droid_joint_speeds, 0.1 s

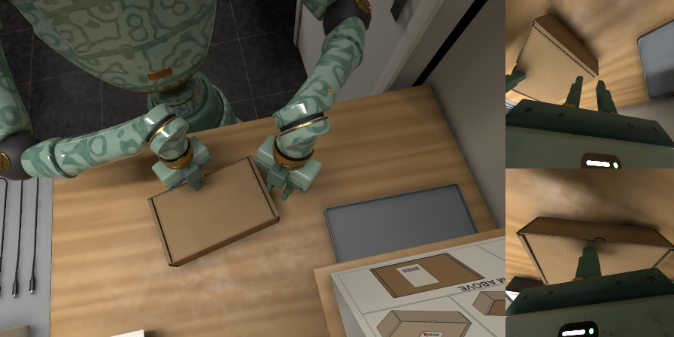R joints 60 13 -76 102 85 -122 99, 429 -8 890, 22 0 -98, -36 93 -8, 0. L joints 58 35 -52 97 97 -108 29, 525 160 950, 17 -23 -96, 81 58 1, 26. Torso joints 357. Base. Camera 681 84 1578, -33 6 -94, 35 94 -6

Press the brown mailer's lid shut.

[0.00, 0.00, 0.00, 0.00, 0.00, 0.00, 0.00, 1.00, 0.00, 0.00, 0.00, 0.00, 0.00, 0.00, 0.00, 0.76, 0.000, 0.000, 0.000, 0.00]
